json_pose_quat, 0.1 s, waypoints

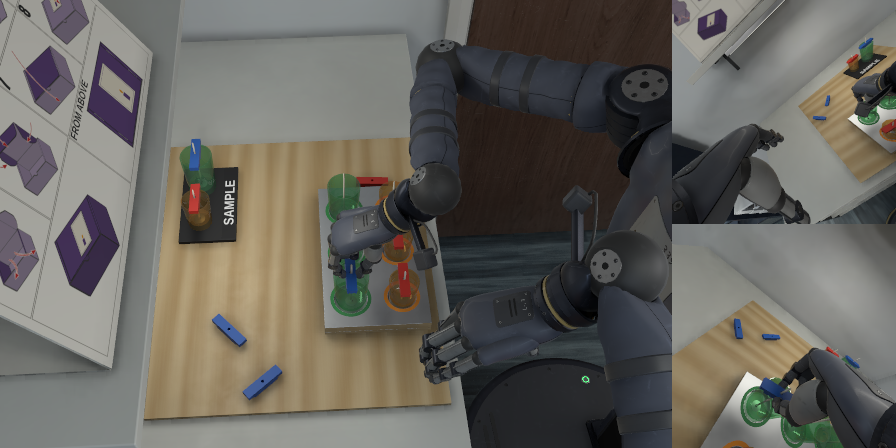R 514 -117 117, 6 0 -100, 100 -7 6, 4, tips 15 34 124, 16 60 125, 7 45 63, -10 42 56, -22 42 51. L 395 143 344, 0 0 -100, -100 9 0, 96, tips 15 12 123, 21 -106 124, 4 -106 125, -13 -107 122, -28 -104 102. Camera 595 517 1140, -5 -58 -81, -100 10 0
{"right": {"position": [0.514, -0.117, 0.117], "rotation": [0.021, 0.732, 0.680, 0.021], "gripper": 0.004, "thumb": [0.015, 0.034, 0.124], "index": [0.016, 0.060, 0.125], "middle": [0.007, 0.045, 0.063], "ring": [-0.010, 0.042, 0.056], "little": [-0.022, 0.042, 0.051]}, "left": {"position": [0.395, 0.143, 0.344], "rotation": [0.002, 0.676, -0.737, 0.000], "gripper": 0.096, "thumb": [0.015, 0.012, 0.123], "index": [0.021, -0.106, 0.124], "middle": [0.004, -0.106, 0.125], "ring": [-0.013, -0.107, 0.122], "little": [-0.028, -0.104, 0.102]}}

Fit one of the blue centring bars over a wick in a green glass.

{"right": {"position": [0.515, -0.117, 0.116], "rotation": [0.018, 0.732, 0.680, 0.018], "gripper": 0.001, "thumb": [0.016, 0.044, 0.121], "index": [0.017, 0.050, 0.121], "middle": [0.006, 0.045, 0.063], "ring": [-0.010, 0.041, 0.057], "little": [-0.021, 0.040, 0.053]}, "left": {"position": [0.395, 0.142, 0.344]}}
